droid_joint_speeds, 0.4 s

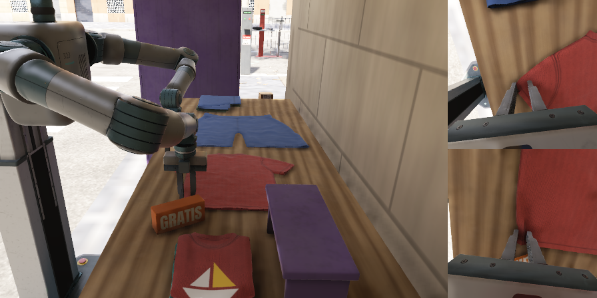R joints 80 33 -108 117 -109 74 -2, 483 -128 14, 0 0 -100, 100 1 0, 23. L joints 77 42 -111 135 62 -76 8, 386 179 14, 0 -1 -100, 100 2 0, 29. Torso joints 737. Base. Camera 631 -1077 593, -3 92 -38, 100 4 1

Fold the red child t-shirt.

[0.00, 0.00, 0.01, -0.02, 0.00, -0.01, -0.03, 0.89, 0.01, -0.01, 0.00, -0.01, 0.01, -0.01, 0.00, 0.90, 0.000, 0.000, 0.000, 0.000]
